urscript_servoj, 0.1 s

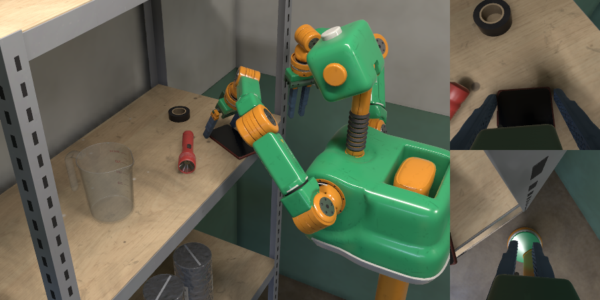R joints 163 43 -116 106 -44 105 -84, 274 -184 62, 13 -10 -99, -64 -76 -1, 20. L joints 135 -7 -115 64 123 -64 41, 452 -81 14, 47 -21 -86, -41 -91 0, 80. Torso joints 929. Camera -247 1095 847, 42 -72 -55, -87 -49 -2
servoj([2.8406, 0.7432, -2.0166, 1.8430, -0.7666, 1.8348, -1.4701]) # right
rq_move(192) # right
servoj([2.3489, -0.1180, -1.9990, 1.1222, 2.1393, -1.1105, 0.7100]) # left
rq_move(1) # left
set_torso([0.929])

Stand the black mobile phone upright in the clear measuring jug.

servoj([2.8398, 0.7426, -2.0166, 1.8402, -0.7671, 1.8355, -1.4718]) # right
servoj([2.3466, -0.1196, -2.0015, 1.1267, 2.1375, -1.1062, 0.7144]) # left
rq_move(13) # left
